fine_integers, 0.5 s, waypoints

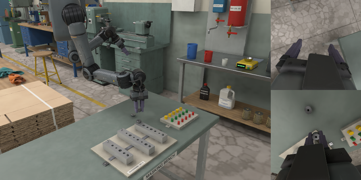R 340 -474 904, 0 0 -100, 100 4 0, 24. L 430 202 1084, 57 0 -83, 0 -100 0, 94. Base. Camera 11 -1596 1526, 24 89 -39, 96 -27 -2
33984,-47357,90383,-21800,-22613,-46,2379,42970,20187,108441,-29984,-52,-9284,9400,0,0,0

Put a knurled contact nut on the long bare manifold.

24023,-57156,90413,-12564,-28772,-40,0,42971,20208,108454,-29978,-54,-9285,9400,2,1,-1
